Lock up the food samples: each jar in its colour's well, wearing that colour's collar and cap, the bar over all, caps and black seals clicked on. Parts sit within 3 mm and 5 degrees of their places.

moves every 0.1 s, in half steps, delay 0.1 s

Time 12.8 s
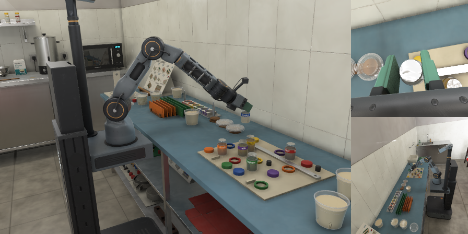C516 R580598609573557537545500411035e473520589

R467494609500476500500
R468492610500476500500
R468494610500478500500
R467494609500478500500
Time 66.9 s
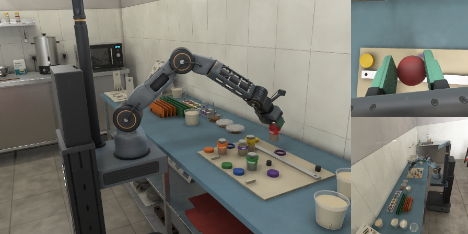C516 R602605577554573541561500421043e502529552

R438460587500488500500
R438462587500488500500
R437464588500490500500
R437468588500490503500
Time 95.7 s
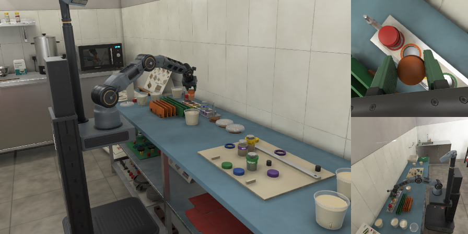C516 R521613780516577562597500475043e453552693

R501524514
R502512501
R501504498
hold
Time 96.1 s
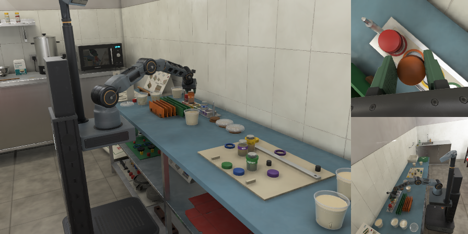C516 R521616782516577562597500475043e454555694

hold
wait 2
R502502510
R504506520
R504514520
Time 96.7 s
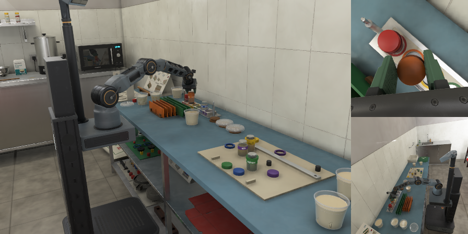C516 R522617784516577562597500475043e454558695

R502522513
R500526506
R500526503
R500522500
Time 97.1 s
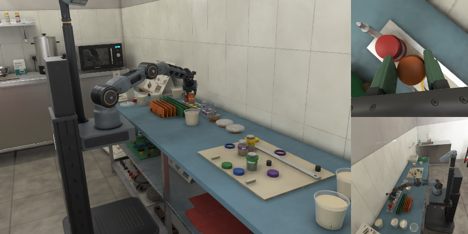C516 R522622785516577562597500475043e455563697

R501518498
hold
R500504500
hold
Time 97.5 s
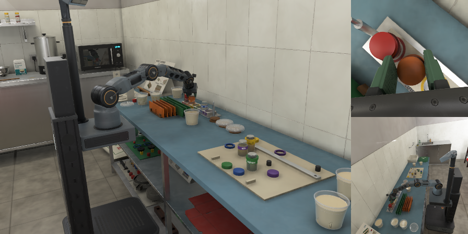C516 R522624785516577562597500475043e455564697

hold
R500502500500498500510
R500502500500498500506
hold
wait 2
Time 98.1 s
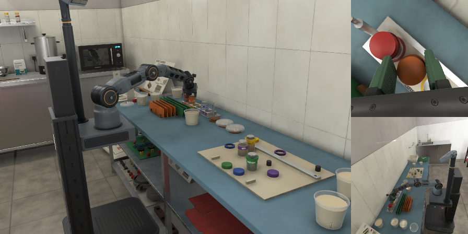C516 R522625785516577562597500476053e455564697

hold
R500492500
R500478500
R501468487500504500500
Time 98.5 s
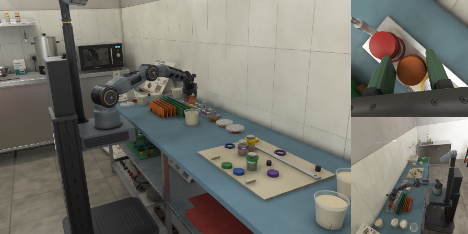C516 R522623785516577562597500476049e455563697

R505462467499508502500
R508464438499512502500
R512470413499518502500
R515476397500522500500
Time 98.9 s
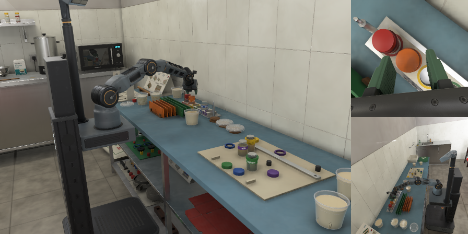C516 R524616776520577561595500469049e453549690

R516480390499524502500
R516486390499524502500
R516488390497524500500
R516488387497524500500
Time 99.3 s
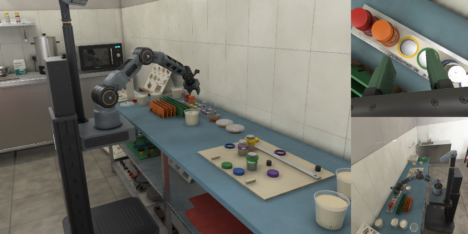C516 R527612753530577556588500453049e450534679

R516490387499524502500
R518492388499524502500
R518494388499524502500
R516494387497526500500
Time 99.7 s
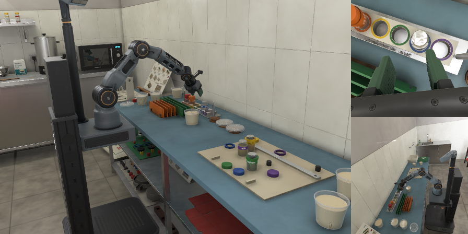C516 R530610730539578550579500438049e447526668

R516496387496526502500
R516498387497524503500
R516500387499524502500
R516500387499524502500
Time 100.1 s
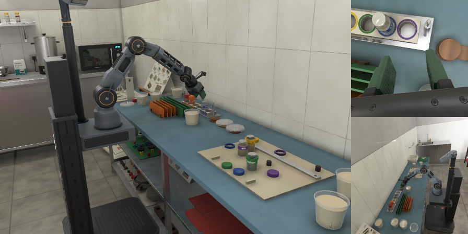C516 R534609706546579541566500425049e444521659

R516502387499524502500
R518502388499524502500
R516504390499524502500
R514504398499522502500
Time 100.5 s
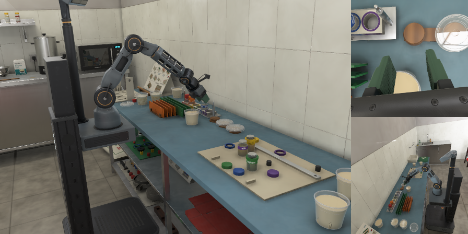C516 R537609679552579531550500414049e443519652

R511504411499520502500
R510502434497516500500
R505502457498510499500
R504502477500504500500
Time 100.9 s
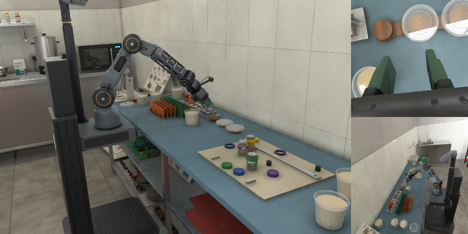C516 R539609665555580524541500409049e443519647

hold
hold
hold
B499500501
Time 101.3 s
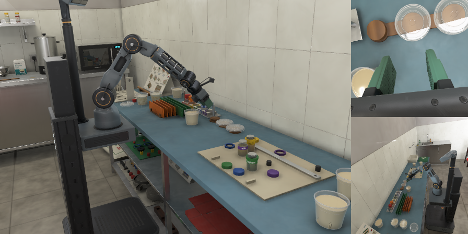C516 R540609663555580524540500408049e444519647

B494500507
R498500499 B484500520
R497498500 B473499536
B463498550
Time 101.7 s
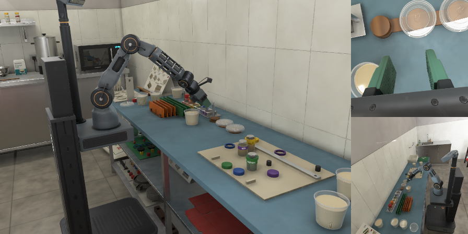C516 R533610668554580527545500411049e437519647

R497498503 B454497560
B447497566
B443496571
R500500500 B442496574
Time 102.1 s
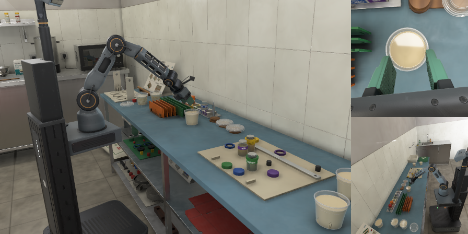C516 R505609685548580537561500421049e416519645

B443496573
B446497567
B452497560
B460498551
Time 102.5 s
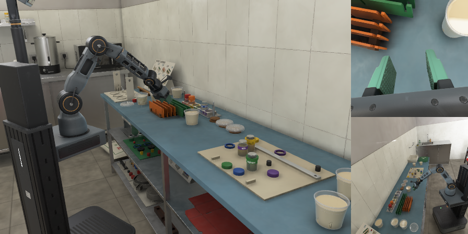C516 R470609697538580547577500436049e395519639

R503502500 B469498539
B480499524
B491499508
R504502501 B493500493
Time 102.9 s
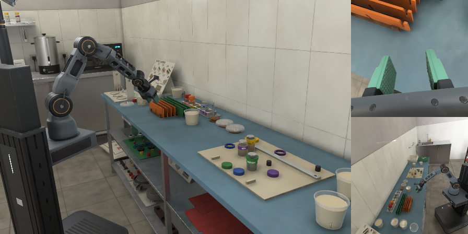C516 R461610697535580549581500441049e386519635

B486500479
B474500465
R500496494 B464501451
R501498496 B456502439
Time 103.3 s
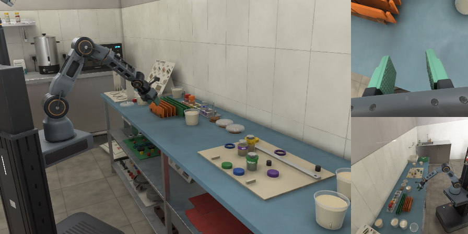C516 R464610674540580544574500433049e384519623

R501498496500502500500 B449503430
B445504425
R498498499 B443504422
B443504423
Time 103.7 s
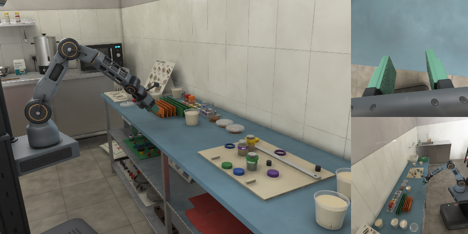C516 R464609633548580536559500419049e374519596

B446504428
B451503435
B458503446
R500502503 B467502457
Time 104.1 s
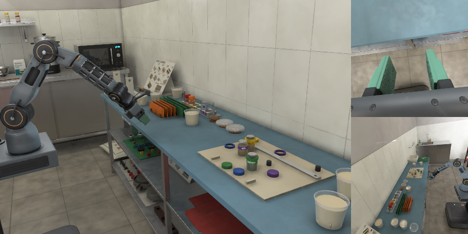C516 R455609593554580526543500410049e360519573

R500502503 B477501471
R502502504 B489501488
R500500506
hold
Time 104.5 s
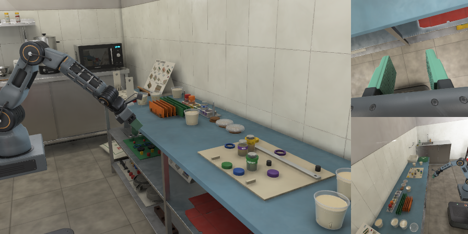C516 R451609582556580523538500407049e355519568

hold
hold
hold
B500500500
B504500495
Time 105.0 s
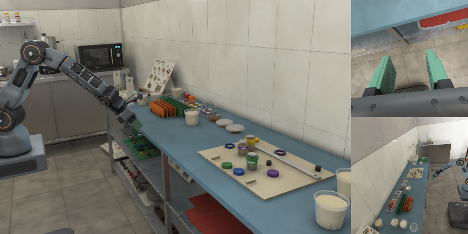C516 R451609583556580523538500407049e355519568

B512500484
B523499468
R503502500 B533498453
R503502497 B542498441
